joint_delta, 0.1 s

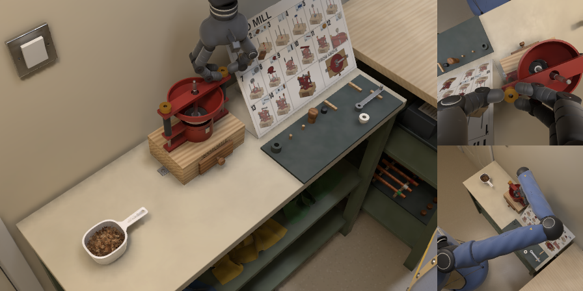R joints 113 42 -122 107 -70 11 103, 744 -280 216, 0 0 -100, 65 76 0, 17, tips 0 -21 158, 15 18 160, -15 18 160. Torso joints 710. Base. Camera 243 515 1095, 34 -53 -78, -84 -55 0

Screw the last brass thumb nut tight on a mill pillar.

R487503522500482492744485t500508497i500494498m500492497 B500500500
